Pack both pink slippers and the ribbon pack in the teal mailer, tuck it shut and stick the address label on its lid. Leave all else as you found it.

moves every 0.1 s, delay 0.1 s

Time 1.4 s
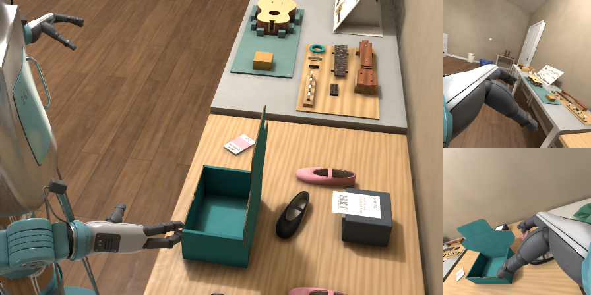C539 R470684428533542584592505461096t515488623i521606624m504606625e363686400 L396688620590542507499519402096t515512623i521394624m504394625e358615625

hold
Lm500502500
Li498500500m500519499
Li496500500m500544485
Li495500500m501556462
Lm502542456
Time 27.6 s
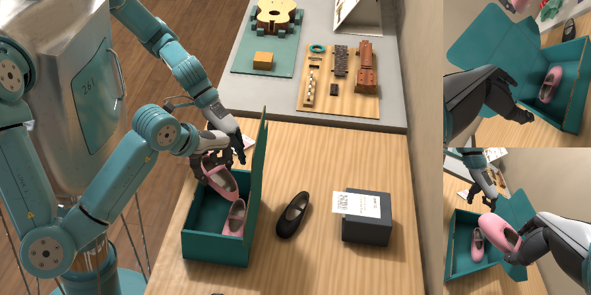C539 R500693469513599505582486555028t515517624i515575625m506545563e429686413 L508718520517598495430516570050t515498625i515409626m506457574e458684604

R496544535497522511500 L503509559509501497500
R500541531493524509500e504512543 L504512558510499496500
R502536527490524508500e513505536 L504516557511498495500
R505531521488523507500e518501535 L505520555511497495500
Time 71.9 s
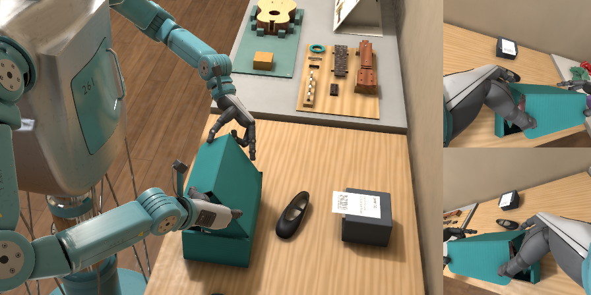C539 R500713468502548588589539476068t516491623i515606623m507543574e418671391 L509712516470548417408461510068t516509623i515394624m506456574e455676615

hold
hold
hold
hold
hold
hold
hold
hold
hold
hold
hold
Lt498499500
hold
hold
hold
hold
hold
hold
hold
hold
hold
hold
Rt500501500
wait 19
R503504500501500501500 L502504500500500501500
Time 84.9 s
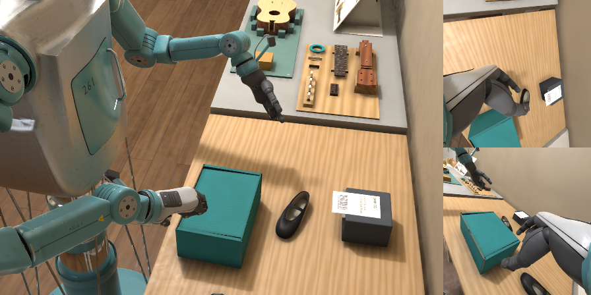C539 R485711456511592537593477530045t515505624i515587625m507543574e407656381 L542709549543523413482407467021t515480625i515432625m506456574e447690602

R517497485482489485500t500504500i500495500 L517498518489485517500i500502500m499500500
R516498486482489485500t500504500i500495500 L512498515491488513500t500492499i500504499m500500498
R516497487482490484500t500504500i500495500 L508498510494492509500t499497500i499498500m501500500
R514496488482491484500t500504500i500495500 L504499505497496505500
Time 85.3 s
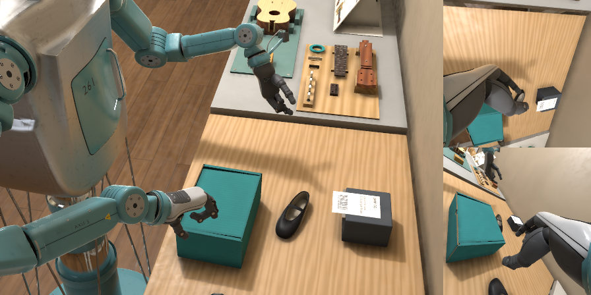C539 R493710449528595516579468552038t515509624i515581625m507543574e410654380 L549709556554520419509402481013t516474624i516436625m506456573e454688599

R512496488483492486500t500504500i500495500
R509496491487493489500t500504500i500495500 Lt500501500
R506497494491495493500t500504500i500495500 Li500499500
R503498497495498496500t500504500i500495500
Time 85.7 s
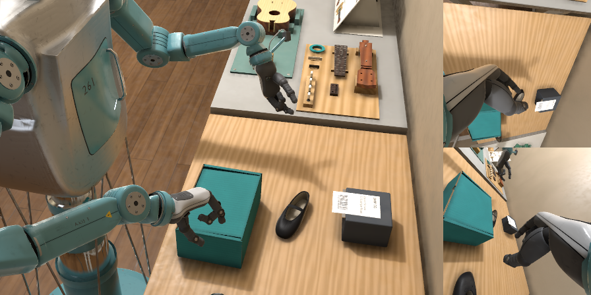C539 R498708444545590500567467567030t515514624i515575625m507543574e411654380 L550708557555521419512402483015t515474624i515432625m507456574e455688599

Rt501504500i500495500
Rt501504500i500495500
Rt500505500i500495500
Rt500505500i500495500
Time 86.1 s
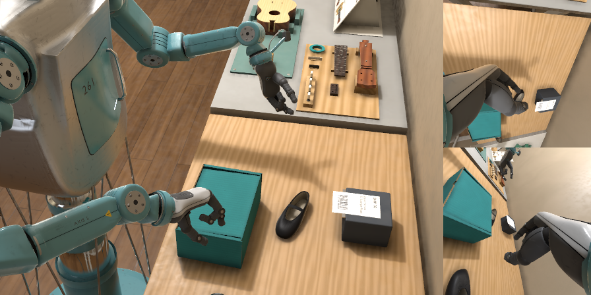C539 R499708444547588497565468569023t515519624i515569626m507543574e411654380 L550708557555521419512402483015t515475624i515432625m507456574e455688599

Rt500505500i500494500
Rt500505500i500494500
Rt500505500i500494500
R500501500t500505500i501494500
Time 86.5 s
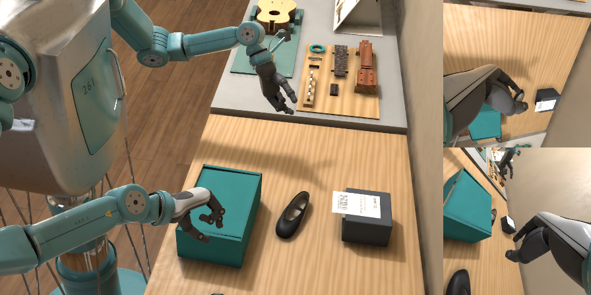C539 R499708444547588497565468569014t515524625i515562626m507543574e411654380 L550708557555521419512402483015t515475624i515432625m507456574e455688599

R500506500t500505500i501495500e499507501 L501505500e501505498
R500514500t500505500e498518502 L501514500e501516494
R500521500t500505500e497527502 L500522500e500525491
R500524500t500505500e496530502 L500524500e500528490
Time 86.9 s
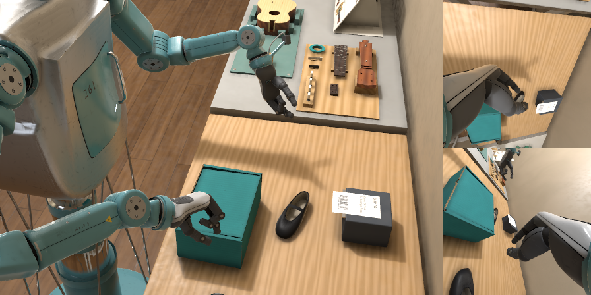C539 R499712444546589497565468569005t515530625i516557626m507543574e410658380 L550712557555521419512402483015t515475624i515432625m507456574e455690598

R500522500t500505500e496529502 L500522500e501527491
R500517500t500501500i500499500e497525501 L500516500e502526491
Rt500504498i500495498m500500499e497516501 L500508500e502517491
Rt500501500i500499500m499500500 Le501506494
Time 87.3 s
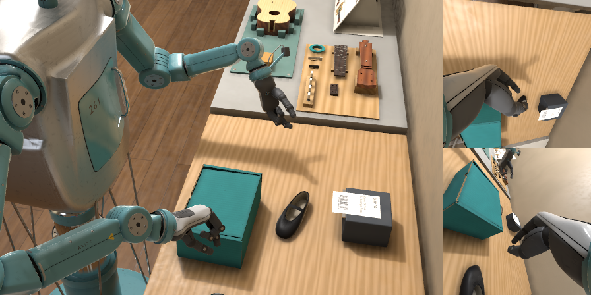C539 R499720444546589498565468568000t516534625i516556626m507543574e409669381 L550721557555521419512402483015t515475624i515432625m507456574e455702594

Rt500503500i500501500
Rm500500501
hold
hold
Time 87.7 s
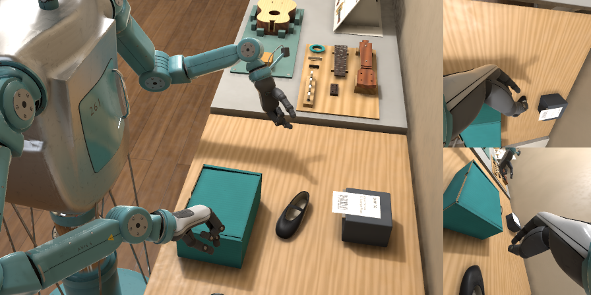C539 R499720444547588497565468569000t516537624i516556625m506543574e408671381 L550721557555521419512402483015t515475624i515432625m507456574e456704593

L504503489499499498500
L509506477499499495500
L512510462499498493500
L510514452499498493500
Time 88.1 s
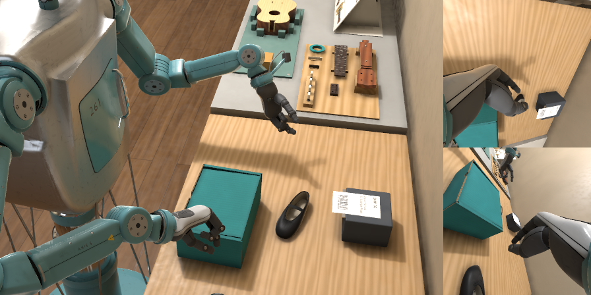C539 R499720444547588497565468569000t516538624i516556625m506543574e408671381 L553722551557517420507402484015t515475624i515432625m507456574e456705590

L504518446500499495500e498507472
L499520445501500498500e502503481
L502521445501501502500e513497486
L509521447501502506500e526491485
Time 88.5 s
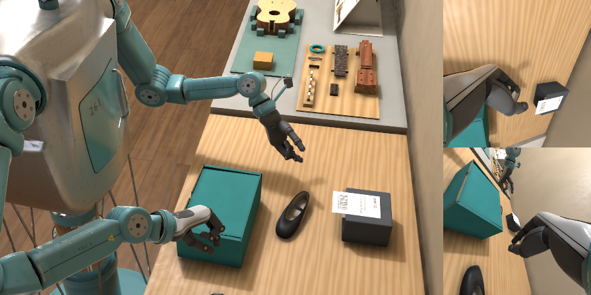C539 R499720444547588497565468569000t516538624i516556625m506543574e408671381 L554730528558514420502401484015t515475624i515432625m507456574e456707579

L520519453501501507500e536485479
L527516461501501506500e538481472
L524511471500500504500e531482473
L517507481500500503500e521486480
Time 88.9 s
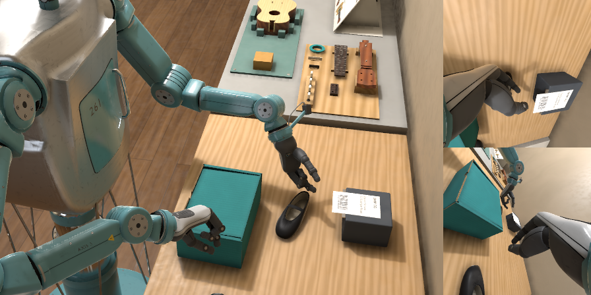C539 R499720444547588497565468568000t516538624i516556625m506543574e408671381 L563737509555520419510402483015t515475624i515432625m507456574e469702570

L509504491
hold
hold
hold
hold
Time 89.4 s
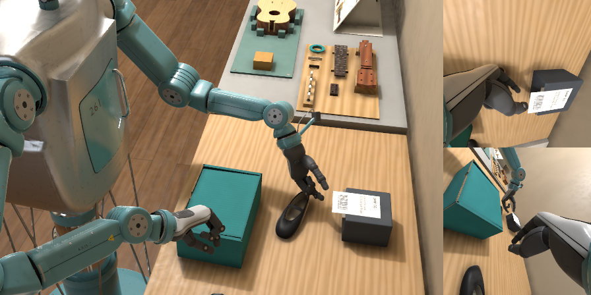C539 R499720444547588498565468569000t516538624i516556625m506543574e408671381 L566739506555521419512402483015t515475624i515432625m507456574e475698565

L505500497t500498500i500502500
L510500494t500497500
L513500491t501493499i501507499m500500498
L513501491t501500500i500501500m499500500
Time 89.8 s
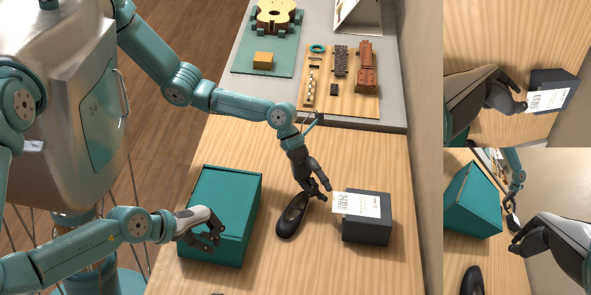C539 R499720444547588497565468569000t516538624i516556625m506543574e408671381 L569739504555521419512402483013t515473624i515434625m507456574e477696563

L512500492t500496499i500504499
L509500493t499501501i499498501
L506500496t500498500i500502500
Lt501494499i501506499m500500497
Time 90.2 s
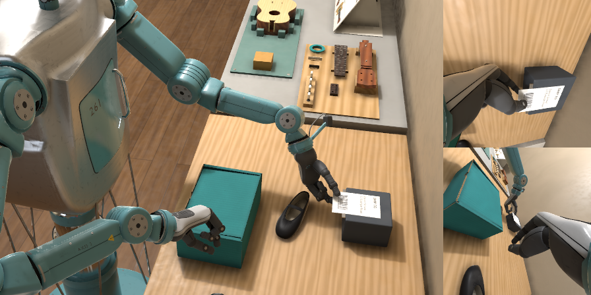C539 R499720444547588497565468569000t516538624i516556625m506543574e408671381 L573739501555521419512402483009t515470624i515436625m506457574e482691558

Lt500501500i500499500m500500501
Lt500499500i500501500
Lt500499501i500502501
Lt500497501i500503501
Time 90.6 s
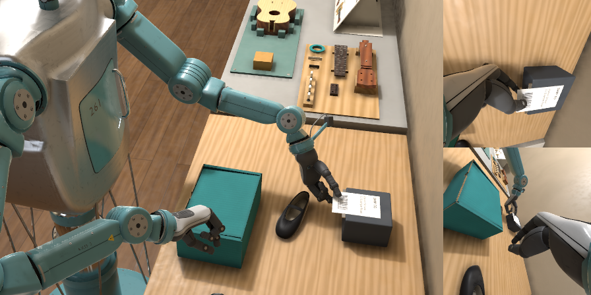C539 R499720444547588498565468569000t516538624i516556625m506543574e408671381 L574739501555521419512402483007t515469624i516437625m506457574e483690558

Lt500496500i500504500
Lt499495500i500506500
Lt499495500i500506500
Lt500496500i501506500
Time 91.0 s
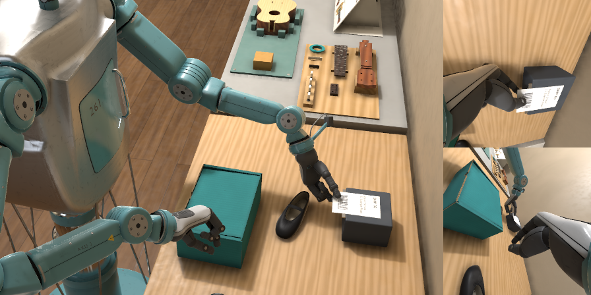C539 R499720444547588498565468569000t516538624i516556625m506543574e408671381 L574739501555521419512402483000t515464624i516443626m506457574e483690558

Lt500495500i501506499
L499499500t500495500
L497494501t500497499i500503499m500500499
L495488501t501493497i501508497m500500498
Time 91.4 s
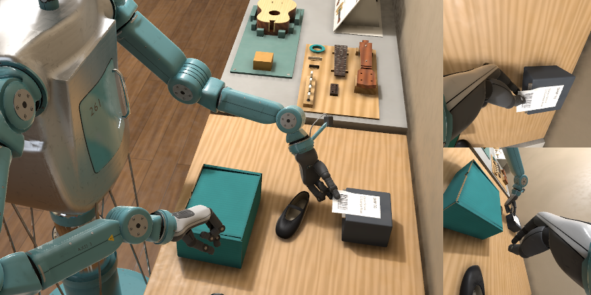C539 R499720444547588498565468569000t516538624i516556625m506543574e408671381 L574739501555521419512402483000t515460625i517448626m506457574e482690558

L494483501t501489495i502513495m500500497
L493480501t501488495m500500497
L492475502i502513495m500500497
L491471502t501488496m500500497
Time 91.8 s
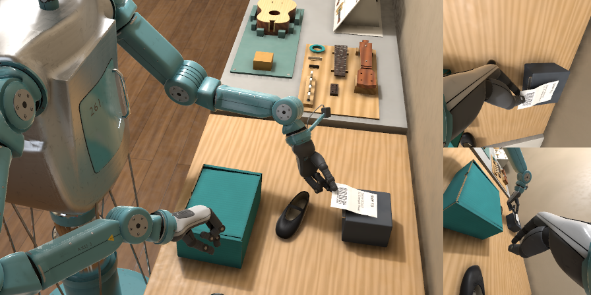C539 R499720444547588498565468569000t516538624i516556625m506543574e408671381 L571731501555521419512402483000t515460624i517450625m506457571e480693560

L492472502m500500497
L493477501m500500497
L496488501
L499496500m501500497
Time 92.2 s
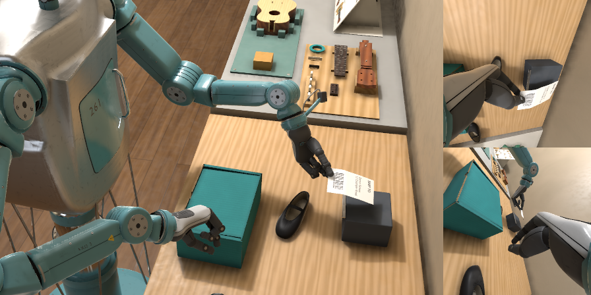C539 R499720444547588498565468569000t516538624i516556625m506543574e408671381 L568721502555521419512402483000t515460624i517450625m506456568e478695563

hold
Lm500500497
hold
L498500500501501497500
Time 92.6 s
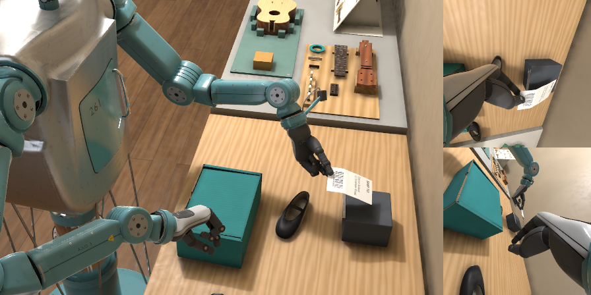C539 R499720444547588498565468569000t516538624i516556625m506543574e408671381 L568720502555521419512402483000t515460624i517450625m507456564e478695563

L495501499503503492500m500499499
L491503499505505485500e486512512
L486504499507507478500e479516517
L483504500508509474500
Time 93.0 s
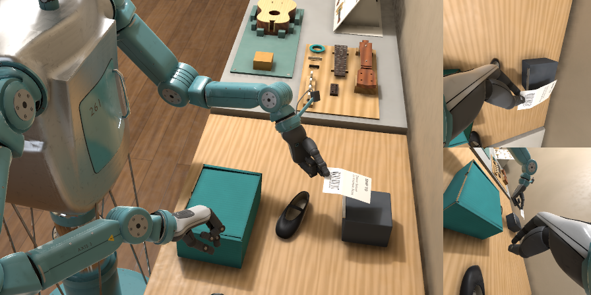C539 R499720444547588498565468569000t516538624i516556625m506543574e408671381 L565721502554517418496403477000t515460624i517450625m506456563e475698565

L481505500508510472500
L479506502508512472500
L477506503508514472500
L475505504507517474500e486501537
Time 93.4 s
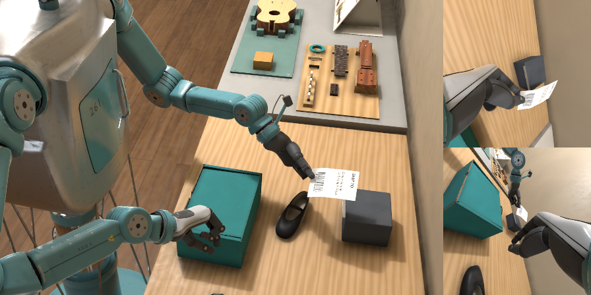C539 R499720444547588498565468569000t516538624i516556625m506543574e408671381 L556723502545508411455416470000t515460624i517450625m506455563e463705574

L472505505507521478500
L469503506508525484500
L467501506509528491500
L468498506510529500500
